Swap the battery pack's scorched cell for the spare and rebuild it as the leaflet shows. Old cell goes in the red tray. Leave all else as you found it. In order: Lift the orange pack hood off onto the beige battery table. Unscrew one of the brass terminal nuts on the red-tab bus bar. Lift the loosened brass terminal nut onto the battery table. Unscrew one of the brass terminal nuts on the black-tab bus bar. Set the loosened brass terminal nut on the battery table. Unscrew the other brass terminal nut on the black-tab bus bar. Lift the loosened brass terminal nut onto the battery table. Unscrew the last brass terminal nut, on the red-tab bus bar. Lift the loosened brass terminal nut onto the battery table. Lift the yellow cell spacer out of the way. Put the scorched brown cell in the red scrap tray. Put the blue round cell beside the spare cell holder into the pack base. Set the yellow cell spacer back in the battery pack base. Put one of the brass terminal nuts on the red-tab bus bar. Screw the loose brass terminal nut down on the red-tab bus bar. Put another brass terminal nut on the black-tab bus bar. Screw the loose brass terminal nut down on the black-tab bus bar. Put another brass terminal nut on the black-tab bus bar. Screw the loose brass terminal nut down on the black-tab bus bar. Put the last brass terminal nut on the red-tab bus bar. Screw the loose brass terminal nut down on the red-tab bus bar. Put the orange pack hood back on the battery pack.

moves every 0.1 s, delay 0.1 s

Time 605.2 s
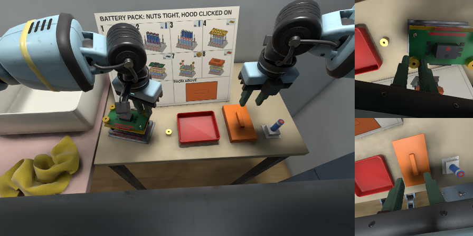C558 R551597322500600500600499506036e618536285 L476606321500600500404500530018e402545295 E497558

L500500500500443499500
L500500500500443499500
L500500500500443500500
L500500500500443500500e500500500
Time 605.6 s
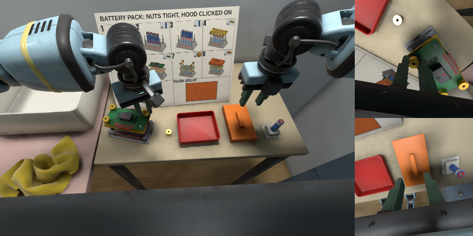C558 R551597322500600500600500506036e618536285 L476606320500600500415500447018e402546294 E497558

L500500500501442500500
L500500500501443500500
L500500500500443499500
L500500500500443499500
